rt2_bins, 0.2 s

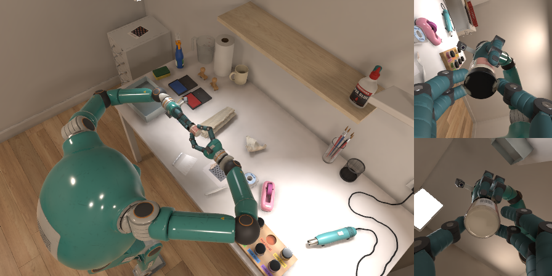R 468 -12 259, 0 100 0, -70 0 -71, 34, tips 0 -27 145, 12 31 147, -12 18 144. L 469 33 257, 1 -100 -1, -33 -1 94, 32, tips 0 24 144, 12 -26 146, -12 -26 146. Base. Camera 7 -601 1305, 38 42 -82, 77 -64 3

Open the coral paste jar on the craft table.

0 128 128 128 128 128 128 119 128 118 128 128 131 127 128 142 128 128 128 128 128 128 128 219 128 128 128 128 128 128 128 128 128 128 128 128
